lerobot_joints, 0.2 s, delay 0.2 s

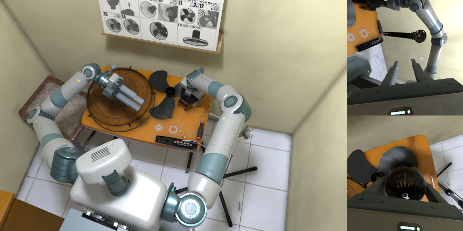R joints 93 9 -126 71 -77 47 76, 721 -17 719, 13 13 -98, -29 -94 -17, 108. L joints 36 51 -25 119 -56 73 -125, 458 139 998, -17 -93 -34, 19 -37 91, 46. Torso joints 627. Base. Camera -102 -276 2259, 40 18 -90, 35 -94 -3
{"right_j1.pos": 93.0, "right_j2.pos": 8.9, "right_j3.pos": -125.6, "right_j4.pos": 71.3, "right_j5.pos": -77.3, "right_j6.pos": 47.3, "right_j7.pos": 76.2, "right_grip.pos": 85, "left_j1.pos": 36.4, "left_j2.pos": 50.7, "left_j3.pos": -24.7, "left_j4.pos": 118.9, "left_j5.pos": -56.1, "left_j6.pos": 73.2, "left_j7.pos": -124.7, "left_grip.pos": 36, "t1.pos": 627.4, "forward.pos": 0.0, "left.pos": 0.0, "turn_left.pos": 0.0}

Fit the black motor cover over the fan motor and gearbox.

{"right_j1.pos": 94.0, "right_j2.pos": 9.5, "right_j3.pos": -125.4, "right_j4.pos": 72.6, "right_j5.pos": -77.3, "right_j6.pos": 47.3, "right_j7.pos": 76.7, "right_grip.pos": 80, "left_j1.pos": 42.4, "left_j2.pos": 49.1, "left_j3.pos": -29.4, "left_j4.pos": 120.1, "left_j5.pos": -59.9, "left_j6.pos": 72.9, "left_j7.pos": -114.7, "left_grip.pos": 32, "t1.pos": 627.6, "forward.pos": -0.1, "left.pos": 0.1, "turn_left.pos": 0.0}
